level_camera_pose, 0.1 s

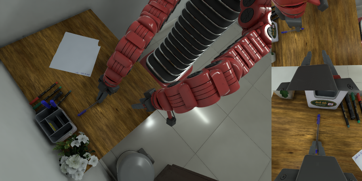R -71 634 184, -35 89 -30, -65 0 76, 6. L 96 559 152, -34 93 15, 75 17 63, 35. Camera 1400, 14 93 35, 99 -15 0
R482659296465589470435500576006 L524640288466593515575517563035

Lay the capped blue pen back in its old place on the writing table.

R482658296465589470435500576025
